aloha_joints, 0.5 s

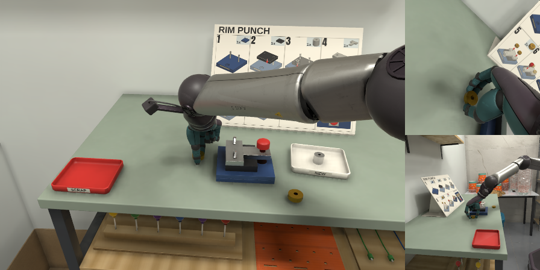R joints -25 82 49 40 94 -50 -117, 675 455 14, -1 0 -100, 99 16 -1, 24, tips 15 27 124, 24 65 125, 6 67 125, -10 43 56, -22 42 51. Torso joints 705. Camera 57 288 444, 84 21 -50, 24 -97 -1
[-0.432, 1.430, 0.863, 0.691, 1.639, -0.877, -2.039, 0.25, 0.015, 0.027, 0.124, 0.024, 0.065, 0.125, 0.006, 0.067, 0.125, -0.010, 0.043, 0.056, -0.022, 0.042, 0.051, 0.705]

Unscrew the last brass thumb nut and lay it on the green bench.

[-0.433, 1.431, 0.861, 0.692, 1.637, -0.875, -2.037, 0.66, 0.016, 0.007, 0.124, 0.023, 0.087, 0.125, 0.006, 0.087, 0.125, -0.010, 0.041, 0.061, -0.021, 0.040, 0.056, 0.705]
